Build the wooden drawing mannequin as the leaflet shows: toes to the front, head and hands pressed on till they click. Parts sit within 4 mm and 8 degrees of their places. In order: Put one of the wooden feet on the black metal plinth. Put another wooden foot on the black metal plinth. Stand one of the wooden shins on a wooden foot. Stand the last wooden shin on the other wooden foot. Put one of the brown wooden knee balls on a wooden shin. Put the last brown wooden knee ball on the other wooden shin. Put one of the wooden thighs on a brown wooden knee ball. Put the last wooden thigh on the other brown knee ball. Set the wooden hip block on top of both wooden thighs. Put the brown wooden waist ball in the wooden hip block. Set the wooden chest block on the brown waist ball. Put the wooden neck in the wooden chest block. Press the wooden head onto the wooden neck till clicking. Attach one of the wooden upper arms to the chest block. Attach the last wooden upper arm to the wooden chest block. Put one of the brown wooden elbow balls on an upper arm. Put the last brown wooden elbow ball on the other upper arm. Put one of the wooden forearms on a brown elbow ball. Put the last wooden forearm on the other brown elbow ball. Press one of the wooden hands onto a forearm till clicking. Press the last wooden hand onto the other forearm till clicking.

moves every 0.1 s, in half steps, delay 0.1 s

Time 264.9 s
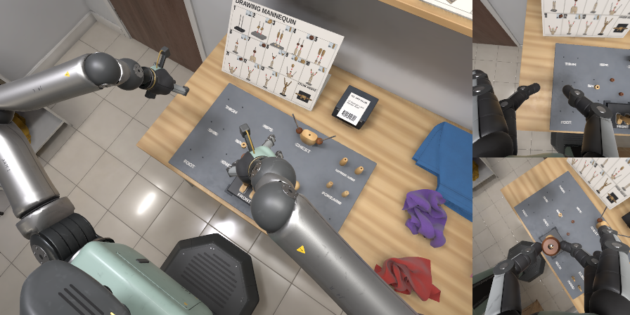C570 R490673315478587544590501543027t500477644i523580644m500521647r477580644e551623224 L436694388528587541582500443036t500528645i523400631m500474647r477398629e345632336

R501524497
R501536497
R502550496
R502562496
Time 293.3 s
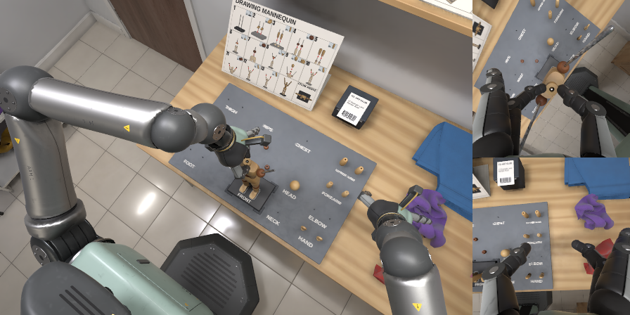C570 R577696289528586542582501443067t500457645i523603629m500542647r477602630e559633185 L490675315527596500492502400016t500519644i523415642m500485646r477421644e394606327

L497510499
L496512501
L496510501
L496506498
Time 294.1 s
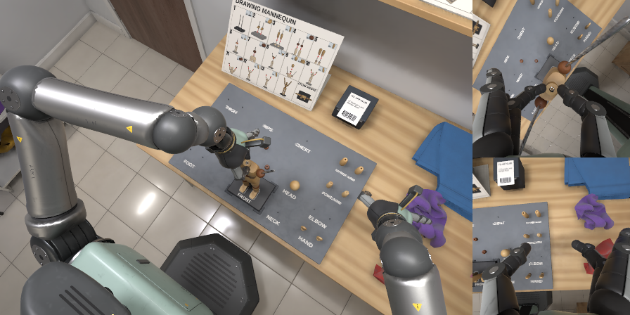C570 R577696289528586542582501443067t500457645i523603629m500542647r477602630e559633185 L489678315527596500492502400016t500519644i523415642m500485646r477421644e394607328

R478514510495510503500t500505500m500495500 Lt500499500i500499499m500502500
R463528521492518506500t500508500m500491500 Lt500501500i500501500m500499500
R447540529488526508500t500510500m500495500 Li500501501
R441548534486530512500t500505500m500495500 Lt500501500i500503502m500499500
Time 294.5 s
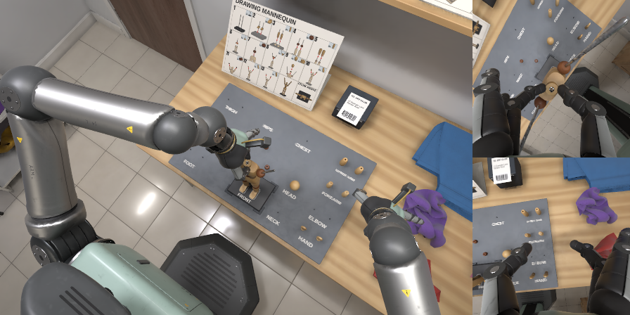C570 R572701292529589535576501435057t500461645i523603629m500536647r477602630e558629196 L489678315527596500492502400018t500519645i523415642m500484647r477421644e394607328

R437552536486532515500t500505500m500496500 L496498501t500501500m500499500
R437554536489534515500t500503499m500493499 L494490499t500504500i500499499m500496500r500497499
R435554535489534515500t500502500m500499500e480498601 L492478498t500505500i500497498m500494500
R438554533490532517500t500503500m500497500e478506595 L487458502500498500500t500504500i500493495r500493496
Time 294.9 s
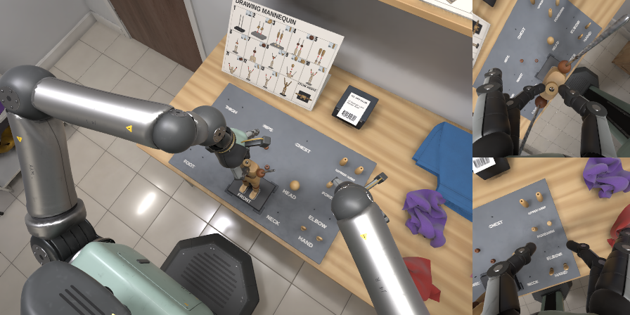C570 R559713299526595519557501418046t500466645i523603629m500531646r477602630e555627219 L489677315527596500492502400022t500522645i523416643m500482646r477419643e393606328

R438552533491532516500t500501500m500501500 L481448508499496498500t500501500i500488492m500497500r500487492
R438552533493532517500 L481454528499486496500i500488491r500487492
R439554535493532517500 L482466551499474496500i500489492r500488492
R442554535494534519500 L486478563500468493500r500491493
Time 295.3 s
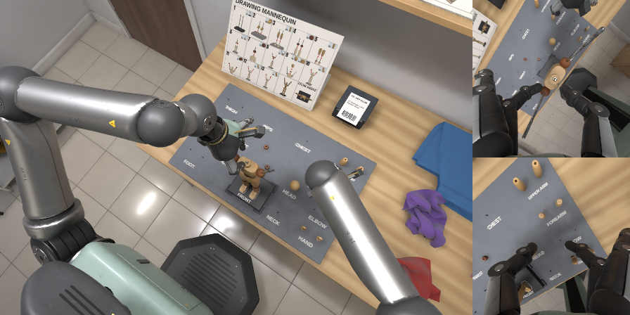C570 R545725306518598507535500406045t500468645i523603629m500531646r477602630e550632236 L486667320529596502500502400028t500524645i523404635m500478646r477406636e388604326

R441554534496534519500 L487486570502466492500r500493494
R441552531498530518500 L485490569502466492500i500496496r500495496
R448546526499528516500 L481494567502466492500i500496496e475500503
R460532520499522513500 L471500571502464492500e469496497
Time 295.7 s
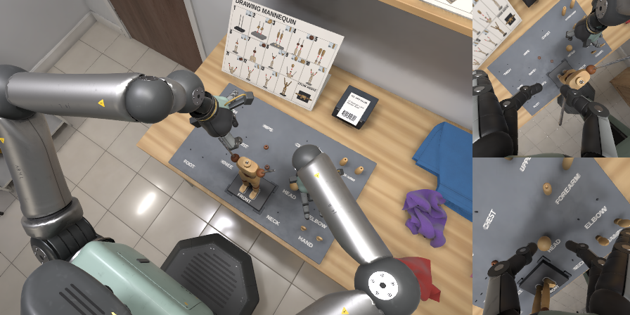C570 R534736313506600501514500401046t500468645i523603629m500531646r477602630e548639245 L484665333533594508522501402028t500524645i523401632m500478646r477399630e384605328

R476518511500512507500 L464508574504466492500i500498498e465506505
R488508504 L452520572504468492500e461522517
R496502501501502502500 L443532569503470493500t500501500e454530522
L436542566504474495500e447534522
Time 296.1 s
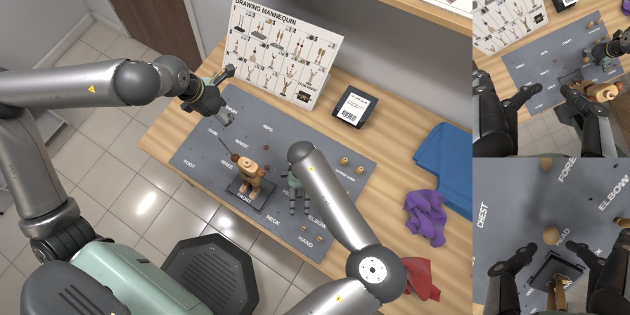C570 R528742316500600500503500400046t500468645i523603629m500531646r477602630e547644249 L474668352535592520549501413028t500524645i523402634m500478646r477398629e372608330

R501498497500500500500 L433544561504476495500i500497498e446536520
L431546558502478496500e446538518
L431546555502478496500i500496496
L432546557505478497500i500496496
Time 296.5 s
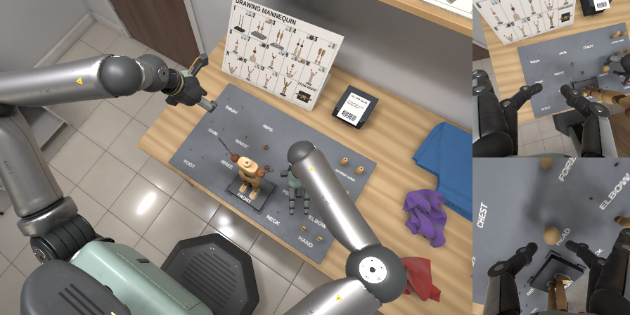C570 R528742316500600500502500400046t500468645i523603629m500531646r477602630e547644249 L462676365534590527562500421029t500524645i523401633m500478646r477398629e363614333

L432546557505478497500i500497497
L432546557505478497500
L434546555505478497500
L444540549503480498500
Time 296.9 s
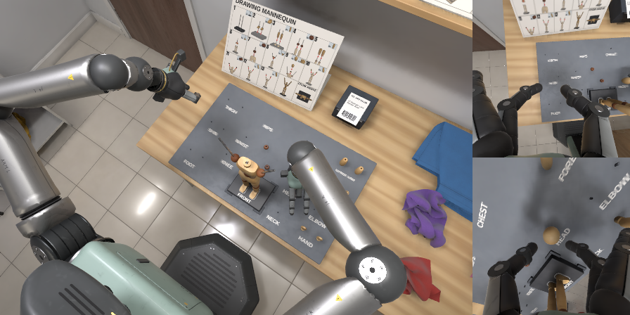C570 R528742316500600500502500400046t500468645i523603629m500531646r477602630e547644249 L447687378532588535574500433029t500525645i523398629m500478646r477398629e351624335

L452530540503484498500
L467520526503490501500
L480512514503494501500
L493504505502496499500
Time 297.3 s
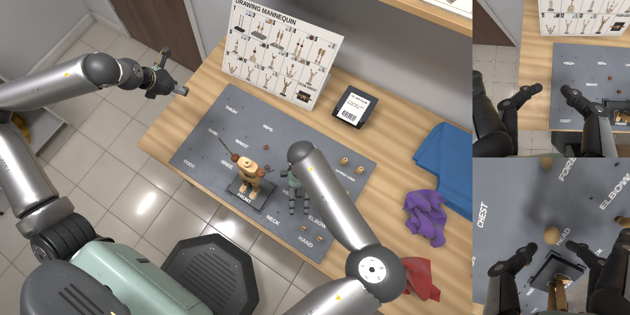C570 R527742316500600500502500400046t500468645i523603629m500531646r477602630e547644249 L436694388529587540581500442029t500525645i523398629m500478646r477398629e344631336

hold
hold
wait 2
L502496496
R504500495 L503496493
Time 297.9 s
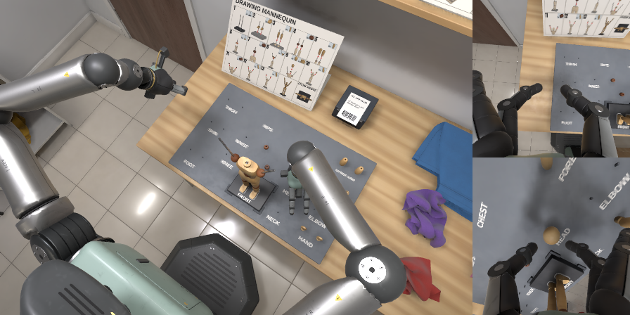C570 R528742316500600500502500400046t500468645i523603629m500531646r477602630e547644249 L435695389529587541582500443029t500525645i523398629m500478646r477398629e344632336

hold
hold
L501496497
hold
R499502498
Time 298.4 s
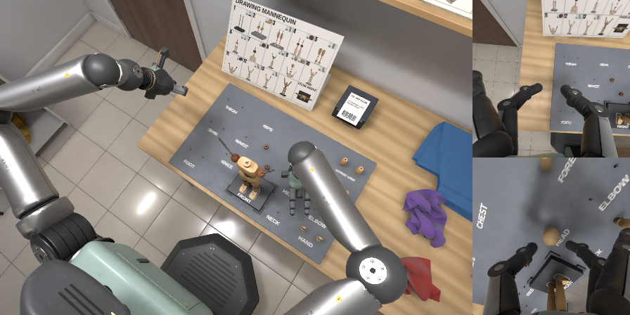C570 R528742316500600500502500400046t500468645i523603629m500531646r477602630e548644249 L435695388529587541582500443029t500525645i523398629m500478646r477398629e344632336

R501512497 L501498497
R501522497
R501532497
R500534500
